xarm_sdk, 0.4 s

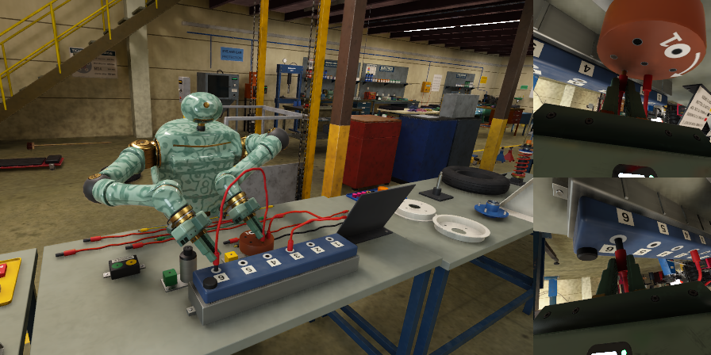R 718 -160 144, 55 45 -70, -65 76 -1, 16. L 615 45 115, 61 36 -71, -51 86 0, 11. Base. Camera 1445 -431 627, -82 48 -31, 49 87 6
right.set_servo_cartesian([717.9, -160.0, 144.2, -179.0, 45.3, -139.0])
right.set_gripper_position(121)
left.set_servo_cartesian([614.9, 45.4, 115.1, 179.7, 45.0, -149.7])
left.set_gripper_position(87)
base.move(0.0, 0.0, 0.0)

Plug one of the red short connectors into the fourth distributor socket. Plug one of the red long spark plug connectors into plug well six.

right.set_servo_cartesian([718.7, -160.0, 140.5, -179.3, 45.3, -139.1])
right.set_gripper_position(3)
left.set_servo_cartesian([614.2, 44.9, 110.6, 179.8, 45.1, -149.7])
left.set_gripper_position(0)
